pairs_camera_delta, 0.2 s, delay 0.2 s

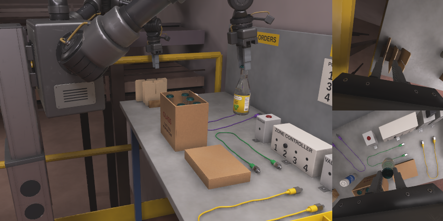R 255 -146 978, 16 92 35, 19 32 -93, 30. L -54 -239 1601, 6 93 37, 37 32 -87, 26. Base. Camera 504, 0 -94 -33

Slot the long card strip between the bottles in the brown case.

R: position x=-77 y=-54 z=+21 rotation rx=+0.0 ry=+1.1 rz=+0.3 grip=-30 | L: position x=+3 y=+31 z=+18 rotation rx=-2.1 ry=+3.6 rz=+4.9 | base forward=+0 left=+0 turn_left=+0.0
